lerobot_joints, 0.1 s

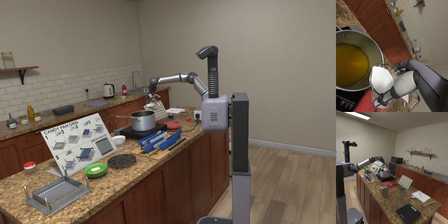R joints 140 42 41 82 -92 -75 56, 576 -319 268, -12 -19 -97, 85 -53 0, 81, tips 13 -11 103, 16 92 103, 4 88 105, -10 83 103. Torso joints 826. Base. Camera -45 1419 657, 26 -93 -26, -97 -25 -8
{"j1.pos": 140.2, "j2.pos": 42.1, "j3.pos": 40.9, "j4.pos": 81.6, "j5.pos": -92.1, "j6.pos": -75.4, "j7.pos": 56.2, "grip.pos": 100, "thumb_x.pos": 12.5, "thumb_y.pos": -11.4, "thumb_z.pos": 102.9, "index_x.pos": 16.3, "index_y.pos": 92.0, "index_z.pos": 102.9, "middle_x.pos": 3.9, "middle_y.pos": 87.5, "middle_z.pos": 105.4, "ring_x.pos": -10.3, "ring_y.pos": 82.9, "ring_z.pos": 103.1, "t1.pos": 826.3, "forward.pos": 0.0, "left.pos": 0.0, "turn_left.pos": 0.0}

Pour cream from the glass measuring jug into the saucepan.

{"j1.pos": 138.7, "j2.pos": 37.8, "j3.pos": 39.7, "j4.pos": 79.7, "j5.pos": -92.8, "j6.pos": -77.6, "j7.pos": 55.3, "grip.pos": 91, "thumb_x.pos": 10.4, "thumb_y.pos": 18.8, "thumb_z.pos": 106.9, "index_x.pos": 15.1, "index_y.pos": 68.1, "index_z.pos": 107.7, "middle_x.pos": 5.0, "middle_y.pos": 78.0, "middle_z.pos": 105.7, "ring_x.pos": -9.1, "ring_y.pos": 76.3, "ring_z.pos": 103.5, "t1.pos": 826.5, "forward.pos": -0.1, "left.pos": 0.0, "turn_left.pos": 0.0}
